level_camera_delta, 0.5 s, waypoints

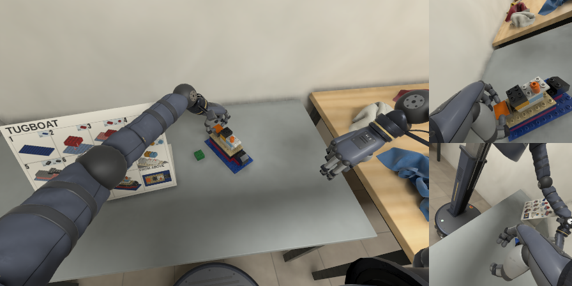R 343 494 279, 0 100 0, -95 0 -32, 43, tips 15 18 125, 24 75 125, 6 76 126, -10 40 66, -21 39 59. L 15 590 519, 7 99 -9, -77 0 -63, 15, tips 17 -25 107, 17 -67 109, 6 -45 63, -10 -43 56, -22 -41 51. Base. Camera 667, 0 79 61, 100 0 0

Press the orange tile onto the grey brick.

R500500501500500500501t500499499i500501500m500500500r500499500l500500500 L502506499499499499485t501484492i503516492m500500500r500500500l501501501 B500500500
